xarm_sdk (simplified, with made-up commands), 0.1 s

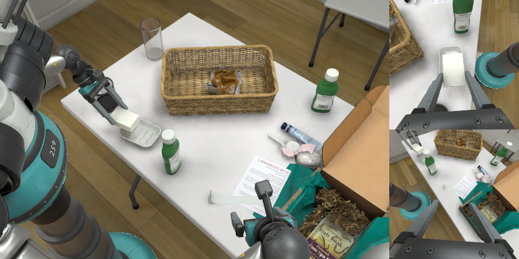R 458 -71 275, -5 61 -79, 100 8 0, 79. L 100 371 86, 48 -28 -83, -51 -86 0, 53. Camera 352 -402 1029, -1 59 -80, 100 -4 -4
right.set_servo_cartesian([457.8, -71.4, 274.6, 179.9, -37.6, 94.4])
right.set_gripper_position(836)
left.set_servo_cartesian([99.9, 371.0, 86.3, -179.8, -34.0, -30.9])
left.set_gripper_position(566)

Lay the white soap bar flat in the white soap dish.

right.set_servo_cartesian([457.8, -71.3, 274.6, 179.9, -37.6, 94.4])
left.set_servo_cartesian([103.8, 369.8, 84.3, -179.8, -34.0, -31.1])
left.set_gripper_position(460)
